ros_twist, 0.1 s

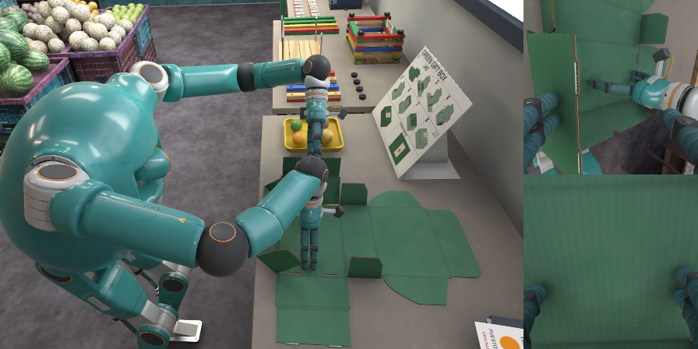R 543 -35 17, 1 0 -100, 5 -100 0, 126, tips 0 -72 145, 12 72 147, -12 71 147. L 552 114 181, 3 -61 -79, 3 -79 61, 102, tips 0 61 146, 12 -59 147, -12 -59 147. Base. Camera 535 -711 790, -12 77 -63, 99 12 -4

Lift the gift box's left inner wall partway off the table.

right_twist: {linear: {x: 0.000, y: 0.000, z: 0.000}, angular: {x: 0.00, y: 0.00, z: 0.00}}
right_gripper: {position: 0.123}
right_thumb: {thumb_x: 0.000, thumb_y: 0.000, thumb_z: 0.000}
right_index: {index_x: 0.000, index_y: 0.000, index_z: 0.000}
right_middle: {middle_x: 0.000, middle_y: 0.000, middle_z: 0.000}
left_twist: {linear: {x: 0.023, y: 0.034, z: 0.165}, angular: {x: 0.59, y: 0.04, z: -0.06}}
left_gripper: {position: 0.101}
left_thumb: {thumb_x: 0.000, thumb_y: 0.000, thumb_z: 0.000}
left_index: {index_x: 0.000, index_y: 0.000, index_z: 0.000}
left_middle: {middle_x: 0.000, middle_y: 0.000, middle_z: 0.000}
cmd_vel: {linear: {x: 0.000, y: 0.000}, angular: {z: 0.00}}
